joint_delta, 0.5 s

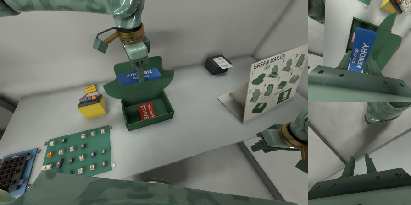R joints 63 90 -79 135 99 -89 73, 298 -371 107, 0 0 -100, -1 100 0, 30. L joints 119 29 -103 103 137 -97 39, 457 95 285, 2 -5 -100, 88 48 0, 46. Torso joints 335. Base. Head 6 54. Camera 140 7 561, 58 6 -81, 11 -99 0

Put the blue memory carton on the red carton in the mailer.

L342517496543268641463491
